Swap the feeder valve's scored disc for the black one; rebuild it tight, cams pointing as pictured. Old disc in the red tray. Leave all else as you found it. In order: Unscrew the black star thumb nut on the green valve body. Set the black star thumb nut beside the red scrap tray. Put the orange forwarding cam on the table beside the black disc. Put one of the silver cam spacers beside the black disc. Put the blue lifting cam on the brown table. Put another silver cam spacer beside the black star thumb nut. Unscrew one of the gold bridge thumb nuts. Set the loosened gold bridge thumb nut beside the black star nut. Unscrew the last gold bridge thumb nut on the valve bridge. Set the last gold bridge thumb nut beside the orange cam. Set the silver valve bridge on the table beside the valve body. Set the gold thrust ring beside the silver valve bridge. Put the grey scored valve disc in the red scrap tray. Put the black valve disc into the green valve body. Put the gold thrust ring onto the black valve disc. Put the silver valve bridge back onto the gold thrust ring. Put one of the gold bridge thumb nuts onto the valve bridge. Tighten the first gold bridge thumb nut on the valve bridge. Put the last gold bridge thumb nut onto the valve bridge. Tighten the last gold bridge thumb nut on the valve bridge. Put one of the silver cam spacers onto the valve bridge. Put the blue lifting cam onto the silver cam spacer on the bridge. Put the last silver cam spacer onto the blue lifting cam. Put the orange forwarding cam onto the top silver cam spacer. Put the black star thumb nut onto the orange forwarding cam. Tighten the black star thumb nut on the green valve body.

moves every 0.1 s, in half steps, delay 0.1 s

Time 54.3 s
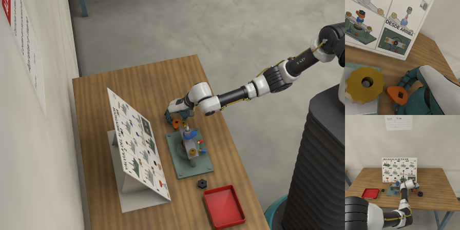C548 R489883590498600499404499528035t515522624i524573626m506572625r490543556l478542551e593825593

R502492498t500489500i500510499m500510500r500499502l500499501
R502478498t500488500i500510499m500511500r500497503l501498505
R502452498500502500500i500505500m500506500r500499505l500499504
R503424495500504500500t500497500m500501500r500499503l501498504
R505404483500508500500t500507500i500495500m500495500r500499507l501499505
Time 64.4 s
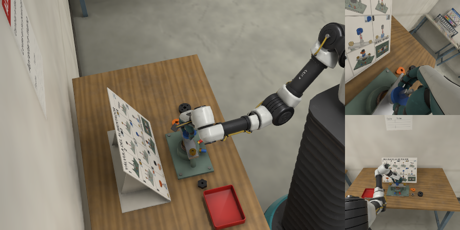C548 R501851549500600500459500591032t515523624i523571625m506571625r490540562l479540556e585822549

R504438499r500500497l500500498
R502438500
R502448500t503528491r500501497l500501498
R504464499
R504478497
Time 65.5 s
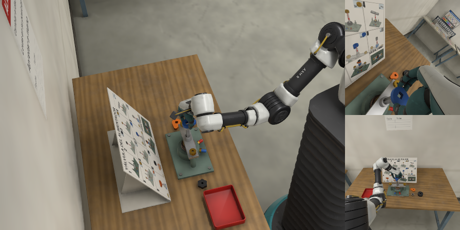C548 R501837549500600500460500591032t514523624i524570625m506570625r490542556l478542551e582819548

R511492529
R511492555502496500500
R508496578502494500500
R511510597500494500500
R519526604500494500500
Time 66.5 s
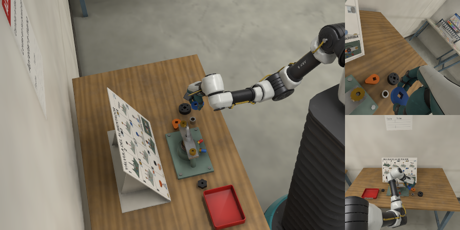C548 R513852587501600501451500587032t514523624i524570625m506570625r490542556l478542551e598829590

R558586549500492500500
R548594535500492500500
R534596523500494500500
R520588509500496500500
R506570501
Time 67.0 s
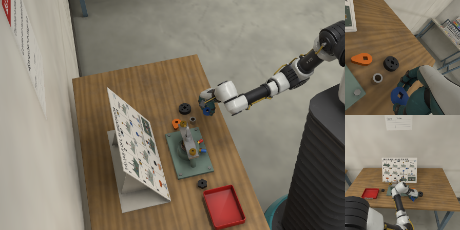C548 R523875596501600500446500584032t514523624i524570625m506570625r490542556l478542551e613830601

R500546498t505528491i497486496r500501500
R500526498
R500510498
R502502498
hold
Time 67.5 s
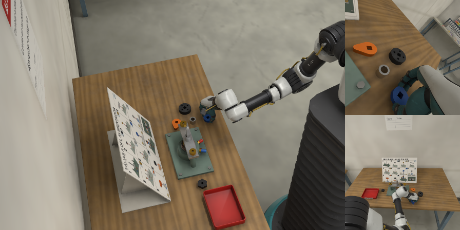C548 R523883596501600501445500584032t516523624i523571625m506570625r490543556l478542551e615832598

hold
Rt502527491
hold
R500500498
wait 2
R500500498500498500500t501521494i499488497m500491497
Rt500507498i500496499m500497499
Rt500499500i500501500m500501500
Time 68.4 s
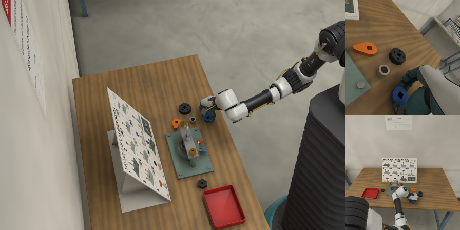C548 R523883596501600500445500583032t516523624i523571625m506570625r490543556l478542551e615832598

R500498498t500497500i500503500m500503500
R500486498t500495500i499505500m500505500
R500470498t500489500i500511500m500511500r500498503l500498504
R499442496500502502500t500491500i500508500m500508500r500497504l500499503
R498422490t500501500i501500500m500500501r500498509l501498508
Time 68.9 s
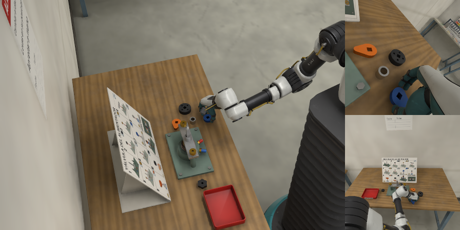C548 R523879596501600500445500583049t516515624i523580625m506579625r490542558l478541552e614831600

R490404475500504500500t500512500i500493500m500493500
R481400456500506498500t500507500i500496500m500496500
R470404436500508500500i500495500m500496500r500500502
R463418423500508500500t500507499i500496500m500495499r500500499
R458428412502506500500t499500500i500497500m500498500r500500501
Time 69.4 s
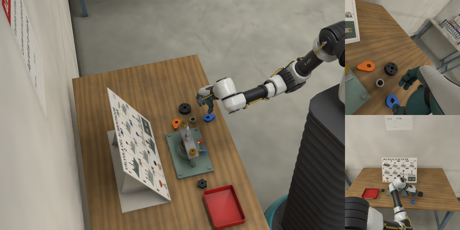C548 R519857586499600500449500586039t515521624i523575625m506575625r490540566l479539559e603831589

R457438408502506500500t500508499i500496500m500496499r500500499l500500499
R456448402500506500500t500496500i500501500m500501500r500500501l500500501
R454456402500506500500t500496500i500501500
R454466404500506500500t500495501l500500501
R459476409500506500500
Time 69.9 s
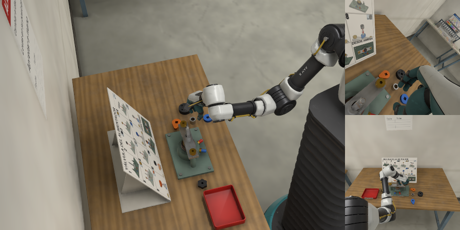C548 R507844563500600501454499589036t515522624i523573625m506573625r490540566l479539560e588826559

R468490428
R478504449498502502500
R490532473498502502500
R498554490
R504564499
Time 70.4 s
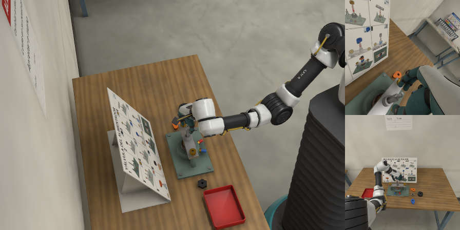C548 R500846549500600500456500590038t515521624i523573625m506573625r490540566l479539560e586822549

R504560499
R504544499
R504528497
R502510500
hold
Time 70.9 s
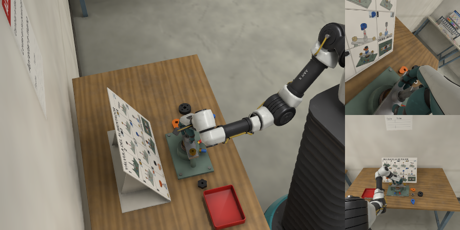C548 R501859549500600500456500590038t515521624i523573625m506573625r490540566l479539560e588824550

hold
hold
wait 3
R504494499
hold
hold
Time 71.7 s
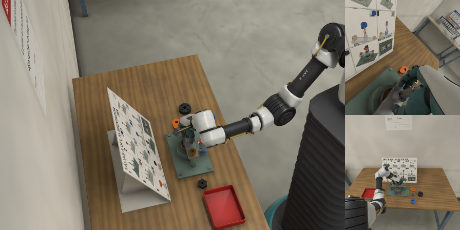C548 R501858549500600500456500590038t515521624i523573625m506573625r490540566l479539560e588824550

hold
Rt500512500i500489500m500489500
hold
Rt500508500i500492500m500492500
Rt500505498i500499499m500500499r500500499l500500499
Rt501513496i499495498m500497498r500500497l501500497
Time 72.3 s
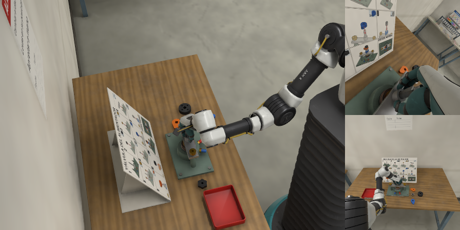C548 R501858549500600500456500590021t515529625i524565626m506564625r490540566l478539560e588824550

R504494499t502520493i499491497m500493497
R504482499m500492497r500500497
R502466500t502519494i499489497m500491497r500500497l501500497
R502444500i498489497
R502428500r500500497
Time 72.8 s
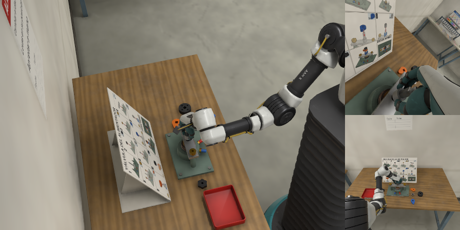C548 R501853549500600500456500590018t515531624i524565625m506564624r490540561l479539555e587823550

R502420500r500500497l500500498
R502422500
R502436500r500501497l500500498
R502452500
R504474499
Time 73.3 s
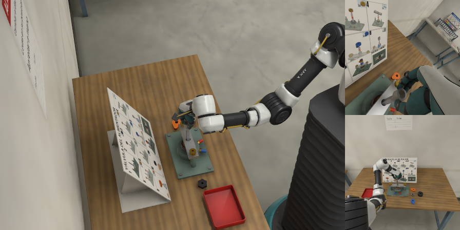C548 R501837549500600500456500590018t515531624i524565625m506564624r490541558l479539553e583820548

Rr499501499l500501499
hold
hold
R502494486502494500500r500501499l500501499
R501492469502486500500
R499492443500474500500
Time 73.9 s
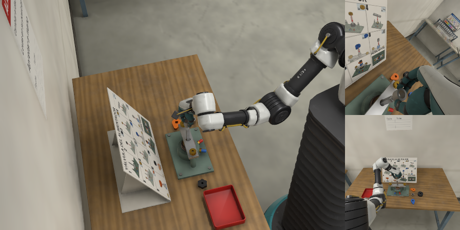C548 R501836548500600501454499589018t515531624i524565625m506564624r490542556l478541551e583819546

R496496424500464502500
R495506404500454502500
R495518393500448502500
R495534393500446500500
R496548397500444500500
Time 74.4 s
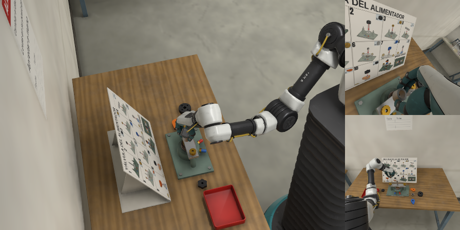C548 R499838526499600501426499567018t515531624i524565625m506564624r490542556l478541551e589818535

R495564408500442502500
R497576419500444502500
R498590436500444502500
R500600449498444502500
R501606467498446502500
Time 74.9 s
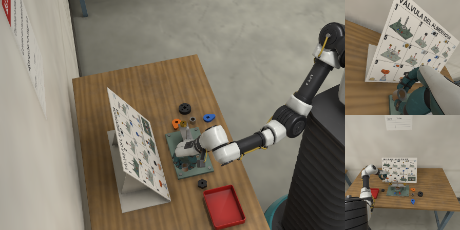C548 R497857506499600502403498524018t515531624i524565625m506564624r490542556l478541551e595821533

R501604482498450502500
R501588494498466502500
R502568500498484500500
R502546502
R504526499
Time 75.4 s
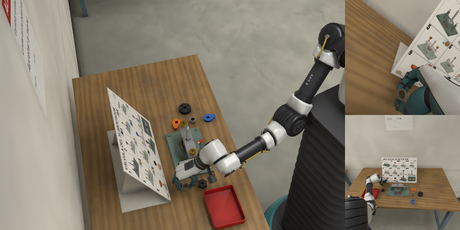C548 R497879502498600500400498494018t515531624i524565625m506564624r490542556l478541551e595823537

R504510499
R502502502500500502500
R502498502
hold
hold
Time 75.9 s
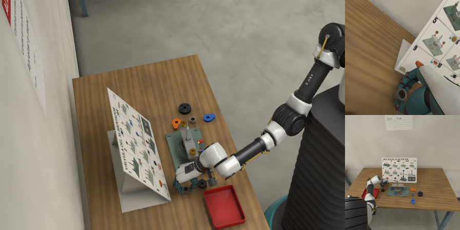C548 R497882502497600500400497494019t515531624i524565625m506564625r490542556l478541551e595823537

Rt502509498i499494499m500496499
Rt499500500i500499500m500499500
Rt500498500i500502500m500502500
R502496500t500496500i500504500m500504500
R502484500t500490500i500510500m500510500r500499502l500499501
R502468498500502500500t500489500i500509500m500510500r500497503l500498505
R504450499500514500500t500493500i500505500m500507500r500499506l500499504
R504440501500530500500t500499500i500499500m500500501r500499504
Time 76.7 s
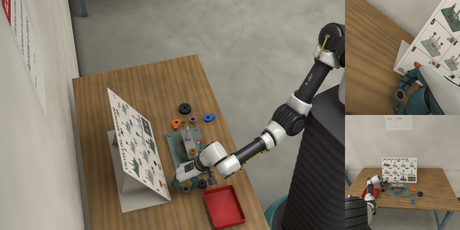C548 R497878502498600500400498496039t515520624i524575626m507574625r490540558l478539554e596823536

R506432509500548500500m500498500r500500503l501500502
R507432517500560500500m500498500r500500502
R509434529500568498500r500500502
R512438537500572498500r500500502l500500502
R513442546500572498500r500500502
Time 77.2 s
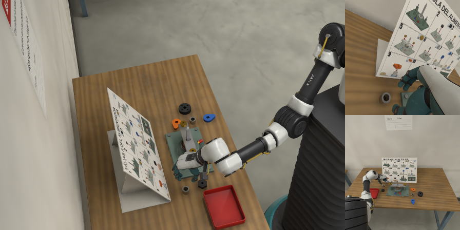C548 R499863507499600500409499541037t515521624i524573626m507573625r490540563l479539557e594819531

R516448550500572500500r500500502l500500502
R517456556502572500500r500500502l500500502
R520462560502572498500
R518468564500570498500
R518476564500568498500
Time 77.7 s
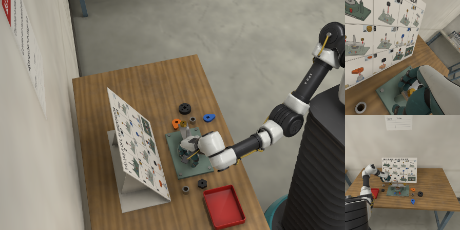C548 R502852520499600500449499586037t515521624i524573626m507573625r490540566l478539559e588815531

R517488556500560498500
R515502544500548498500
R510522527500530500500
R506538509502514500500
R504540501
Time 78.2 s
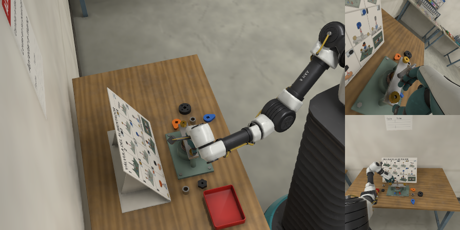C548 R505854531500600500488500599037t515521624i524573626m507573625r490540566l478539560e583813534

R502526500500502500500
R502510500
hold
hold
Rt500505500i500493500m500494500
Rt500511500i500487500m500488500
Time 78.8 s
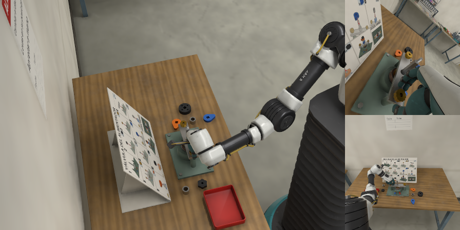C548 R505859531500600500489500599037t515521624i524573626m507573625r490540566l478539560e583813534

Rt500511500
Rt500506500m500495500
Rt500504499i499496499m500498499
R502496500500494500500t502516495i498491497m499493497r500501498l501500498
R502496500500468500500t503527490i497485494m499487494r500500497
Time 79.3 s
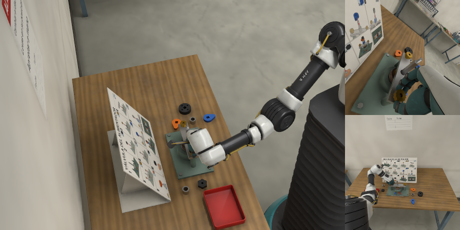C548 R505859531500600500489500599021t515528625i524563626m507564626r490540566l478539560e583814534

R504496499500438500500t503530488i498484494m499486494l501501497
R504496499500410500500t503531488i498483494m499485494r500500497
R504496499500394500500r500500497l501500498
R504496499500386502500t502530488m500485493r500500497l500500498
R504496499500384502500t502528489m500486494r500500497l500500498
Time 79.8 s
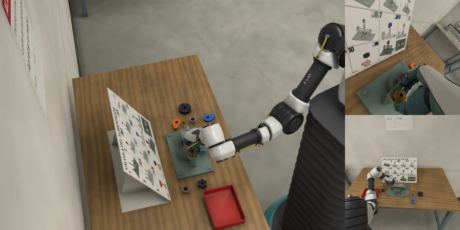C548 R505859531501600500431501572018t516530624i525562626m505563625r490540562l479540556e598827543

R504496499500382502500t501526490i497485495m500487494l500500498
R504496499500384500500t501524491i497486495m500488495r500501497l500501498
R504496499500384500500t501522492i497487495m500489495l500501498
R502496498500384500500r500501498l500501498
R504496497498384500500t501521493i498487496r499501498l500501498
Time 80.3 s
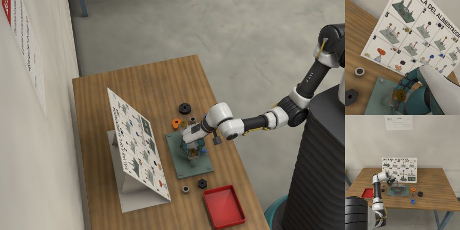C548 R505859531500600501402500480018t516530624i524562626m506563625r490541558l479541553e601833562

R504496499498384498500
R504496499498382498500t501523492i498487496r499501499
R502498500498384498500r500502499
R504498499500384498500
R502496500500386498500
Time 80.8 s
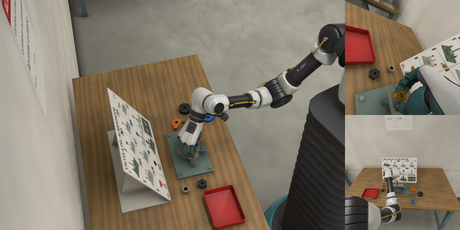C548 R505859531499600500464500407018t515529624i524562626m506563625r490543556l478542551e584824576

R502496500499396496500
R502496500498414498500
R504496499498448498500
R504496499500478500500
hold
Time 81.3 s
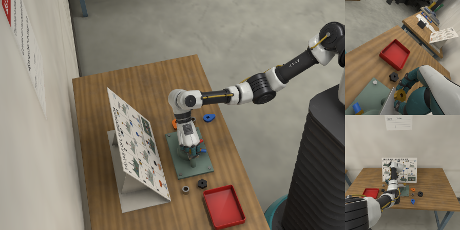C548 R505859531500600499532499405018t515529624i524562626m506563625r490543556l478542551e571812568

hold
Rt501517495i498490497m500491497
R504496497500506500500t500506499i499497499m500497499
R504496497500532500500t500499500i500501500m500501500
R504496499500562500500t500497500i500503500m500503500
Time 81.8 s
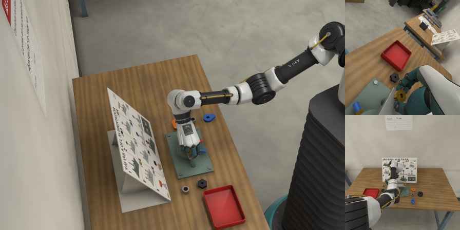C548 R505859531500600500525500403021t514527625i524562626m506563625r490543556l478542551e573814569

R504496499500590500500t501496500i500505500m500505500
R504496499500606500500t501492500i500512500m500509500r500498504l500498504
R504496499500612500500t501495500i500509500l500499503
R504496497498616502500i500505500m500504500r500498507l501498506
R502496498500614502500r500500504l500500503
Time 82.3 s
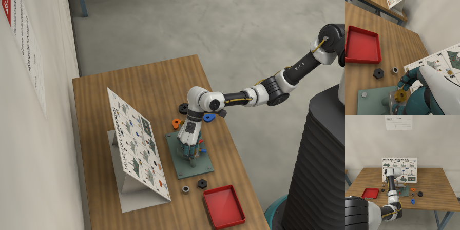C548 R505859531501600500442500419038t515521625i524573626m506573626r490541560l478540554e591828575

R502498498500616502500t500501500r500500504l500500503
R502498498500614500500r500500502l500500502
R502498498502614500500r500500502
R502498498502614500500r500500502
R502498498504614499500l501500501
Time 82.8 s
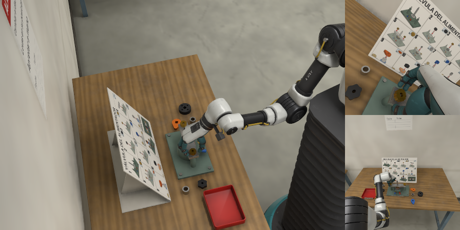C548 R505859531500600498400500505036t515522625i524573626m506573625r490541565l478540558e602832555

R502498498504614499500r500499501
R502496498502616500500r500499501
R502496498502614500500l500499501
R502496498502612500500
R502496498504604499500
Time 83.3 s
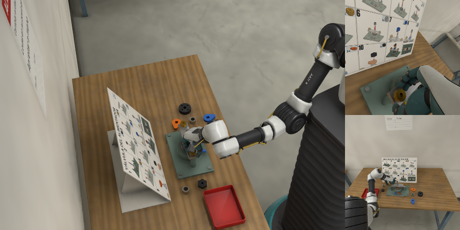C548 R505859531499600499449501586036t515522625i524573626m506573625r490540566l479539560e593823539

R504494499502586498500t500506500i500492500m500494500
R504494499502552498500t500503499i500496499m500498499
Rt501513497i499492498m500494498r500500498l500501498
Rt500504500i500493500m500495500r500501500l501500500
R504494499500496500500t499506501i500496501r500500501
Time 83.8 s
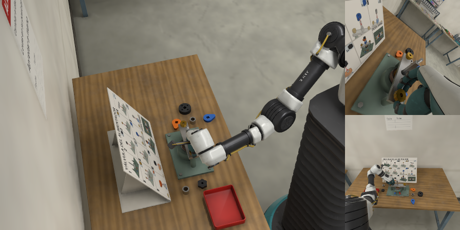C548 R505859531500600500486500599022t516529623i524565625m506567624r490540565l479539559e584814535

R504496499500470500500t499495501i500503500m500497501r500500501l500500501
R504498499500438500500m500495500
R504498499500410500500t500511497i499491498m500495498r500500499l500500499
R504496497500394500500t502524493i498484497m499490496r500500497l500500497
R502496498500386502500t503533488i497480495m499487494l501500497
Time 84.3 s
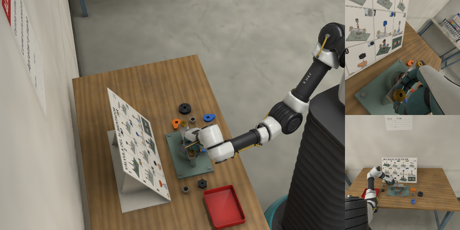C548 R505859531501600500437500577018t515530624i524564626m506562625r490540565l479539559e595825540

R502496498500384502500t503529489m499487494r500500497
R502496498500384500500t504529488i497480493m500487493r500500497l501501497
R502496498500386500500m500487494r500500497
R502496498500384500500t504525491i498482494m500489495r500500497
R504496497500384500500i498483494r500500497l500500498
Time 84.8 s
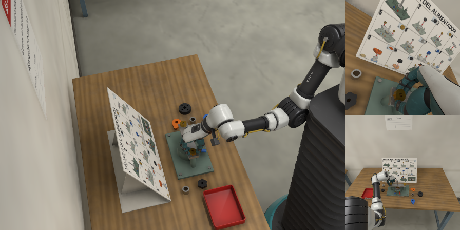C548 R505859531500600500401500489017t514531624i524563626m505562625r490540561l479540554e602833558

R503498495500384500500t503522492i498485495m500491496l500500498
R503498495498386500500t503516495i498487496m501494497r500501497l500500498
R505498495498384498500t503514496i498489497m501495498l500501498
R506498497500386498500t504516495i498488496m500494497
R506498497500384498500t504518494m500493497r499501499
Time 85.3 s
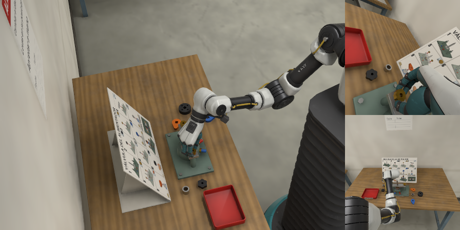C548 R505859531500600501455500411018t514530624i524563626m506562625r491541557l479541551e588826576

R506498497500386498500t505521493i498486495m500492496l500501499
R506496497498396498500t505524492i497485495m500491496r499501499
R506498499498416498500t506527490i497484494m499490496r500502499
R508496499500448500500t506528490
hold
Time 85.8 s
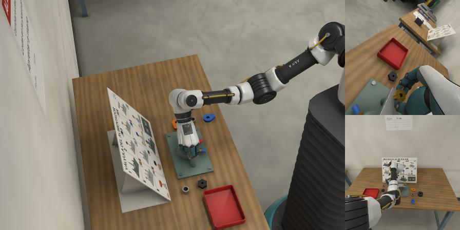C548 R505858531500600500531500405017t514529624i524562626m506561624r490543556l478542551e572813568

hold
Rt505527490m500492496
R506498499t506525491i497485495m500492497
hold
Rt506523492i498486495m500493497
Rt503512497i499493498m500496498
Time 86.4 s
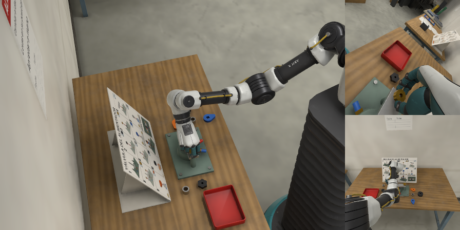C548 R505858531500600500533500405017t514529624i524562626m505561625r490543556l478542551e571812567

R506496499t499500500i501500500m500500499
R506496499500518500500t500498500i500502500m500502500
R506496499500548500500t500496500i500504500m500504500
R504498501500578500500t501492499i500510499m500510500r500499502l500499501
R504498501500600500500t503493499r500497503l501498505
R502498500500610500500t502496500i500506500m501506500r500499505l500499504
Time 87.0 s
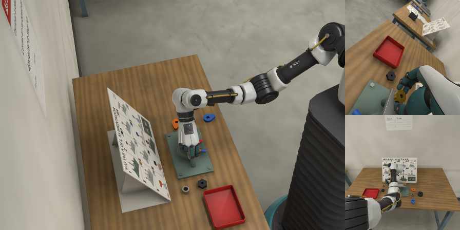C548 R505858531500600500497500400031t513522624i524569625m505568625r490542557l478541551e581821575

R502496498500614502500t501500500r500499503l501498504
R501496496500614502500r500501505l500499504
R501496496500614502500i500499500r500499505l501499504
R502496498500614502500r500499505
R502496500500614502500
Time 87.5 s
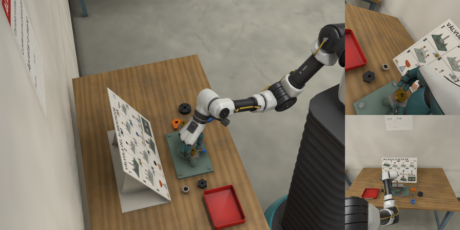C548 R505859531501600500416501446036t515521624i524573626m506572625r490541564l479539558e598832567

R502496498502614502500l500500501
R502496498502616502500
R502496498502614502500
R502496498502612502500
R502496498502616500500
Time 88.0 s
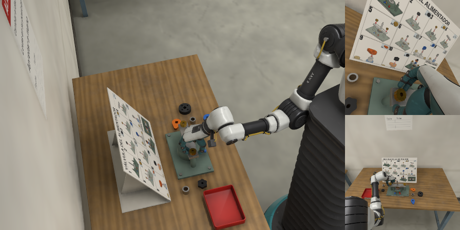C548 R505859531500600499408501540036t515521624i524572625m506572625r490540566l479539559e600829546

R500494498502614500500
R500494498504606499500
R502494500504594499500
R504494499502568500500t500511501i500488500m500489501
R504494499500534500500
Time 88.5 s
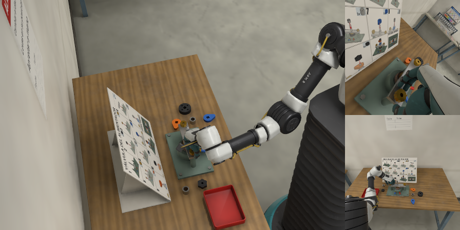C548 R505859531500600500474500597036t515521624i524572625m506572625r490540566l479539559e586816535

Rt500511500i499494500m500493500
R504496499500500500500t500501499i499498499
R504496499500484500500t501512496i498493498m500494497r500500499l500500499
R502496500502454500500t502522492i498487496m499488495r500500497l501500497
R502496500500424500500t503530488i498483494m499485493
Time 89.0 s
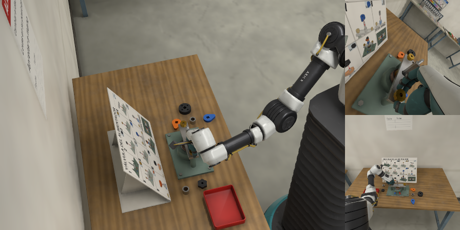C548 R505859531500600500475500597020t515529624i524564626m506563625r490540566l479539559e588818536

R504494499500402500500t503530488i498483494r500500497
R502494500500390502500t502522492i498486495m500490495r500500497l501501497
R502494498500388502500m500490496
R502494498500386502500t502525491i497485495m500488495r500500497
R502494498500388500500t502528489i497484494m499487494r500500497l500500498
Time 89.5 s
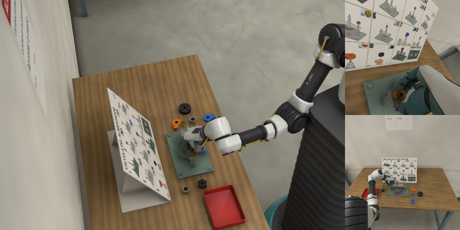C548 R505859531500600500410500544018t515530624i524563626m506562625r490540561l480540554e602831548

R504494497500386500500t502526491i498485495m499488495l500500498
R504494497500386500500t502522493i498486496m500490496r500501497l500500498
R504496497500388500500t502521493i498487496l500501498
R504496497498386500500t502519494i498488496m500491496
R504496497498386498500t502521493r499501499
